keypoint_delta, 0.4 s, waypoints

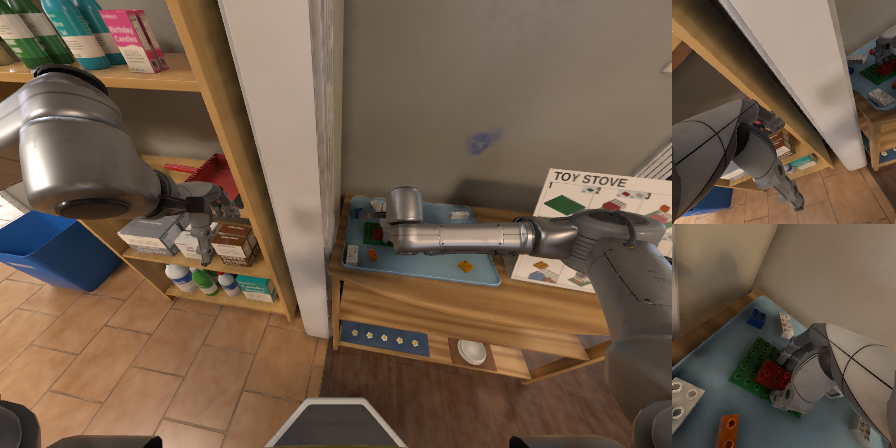R 156 523 482, 3 100 1, 17 -1 99, 41, tips 14 21 134, 26 78 135, 7 79 135, -11 46 65. L -225 327 296, 0 100 0, 0 0 -100, 104, tips 9 10 133, 25 -112 135, 6 -113 135, -11 -113 131. Base. Camera 557, 0 71 70, 100 0 0

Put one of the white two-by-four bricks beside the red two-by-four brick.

R497477497496501483502501516t498491500i500511500m500511500r500498506 L500500500500501500500500500 B500500500
